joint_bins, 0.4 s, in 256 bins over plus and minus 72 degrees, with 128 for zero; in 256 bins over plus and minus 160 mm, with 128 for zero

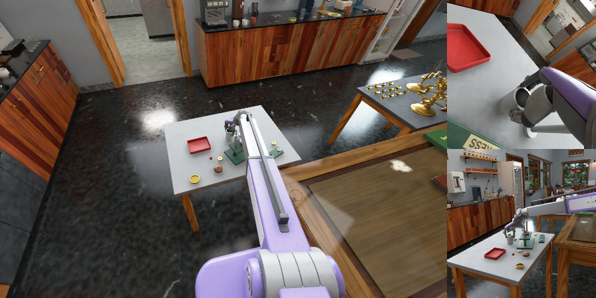R joints 10 77 290 26 -48 -44, 890 -73 74, 0 0 -100, 93 37 0, 43, tips 16 16 122, 25 74 123, 7 74 123, -8 29 65, -16 31 56. Torso joints 703. Base. Head -12 49. Camera 34 154 920, 64 -14 -76, -21 -98 0

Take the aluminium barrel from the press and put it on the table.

128 128 128 128 128 128 126 126 114 131 129 135 129 129 136 130 128 128 129 129 129 127 128 128 128 128 128 128
